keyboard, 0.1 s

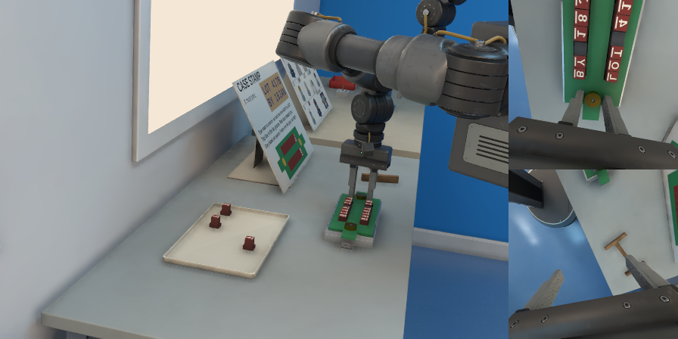R 446 309 1620, 0 100 0, -90 0 43, 104. L 291 519 1460, 0 100 0, -92 0 38, 32. Camera 561, 2 31 95, 100 -7 0

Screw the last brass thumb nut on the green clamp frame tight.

L> f1 w1 q9 x16
